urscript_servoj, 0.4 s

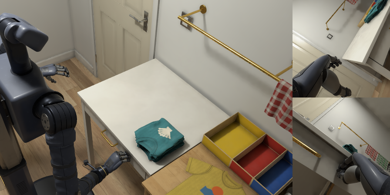R joints -16 24 -40 74 54 61 -31, 391 -200 721, 87 1 -50, 50 0 87, 0, tips 14 41 124, 22 50 125, 4 50 125, -13 50 121, -28 53 109. L joints 48 94 -117 115 -96 -46 141, 355 394 874, 62 0 -79, -68 50 -53, 83, tips 15 3 124, 21 -96 125, 4 -96 125, -12 -96 122, -28 -97 106. Torso joints 753. Base. Camera -204 -979 2095, 49 53 -69, 77 -64 6
servoj([-0.2763, 0.4130, -0.6936, 1.2936, 0.9422, 1.0573, -0.5378]) # right
rq_move(255) # right
set_thumb([0.014, 0.041, 0.124]) # right
set_index([0.022, 0.050, 0.125]) # right
set_middle([0.004, 0.050, 0.125]) # right
set_ring([-0.013, 0.050, 0.121]) # right
set_little([-0.028, 0.053, 0.109]) # right
servoj([0.8379, 1.6438, -2.0354, 2.0153, -1.6712, -0.8057, 2.4694]) # left
rq_move(34) # left
set_thumb([0.015, 0.003, 0.124]) # left
set_index([0.021, -0.096, 0.125]) # left
set_middle([0.004, -0.096, 0.125]) # left
set_ring([-0.012, -0.096, 0.122]) # left
set_little([-0.028, -0.097, 0.106]) # left
set_torso([0.753])
set_base([0.000, 0.000, 0.0000])

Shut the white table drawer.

servoj([-0.3388, 0.4268, -0.6943, 1.3275, 0.9261, 1.0946, -0.5420]) # right
rq_move(46) # right
set_thumb([0.015, -0.004, 0.123]) # right
set_index([0.023, 0.095, 0.126]) # right
set_middle([0.004, 0.091, 0.126]) # right
set_ring([-0.012, 0.091, 0.123]) # right
set_little([-0.028, 0.094, 0.107]) # right
servoj([0.8383, 1.6434, -2.0350, 2.0150, -1.6705, -0.8048, 2.4692]) # left
set_thumb([0.015, 0.002, 0.124]) # left
set_base([0.000, 0.000, -0.0002])
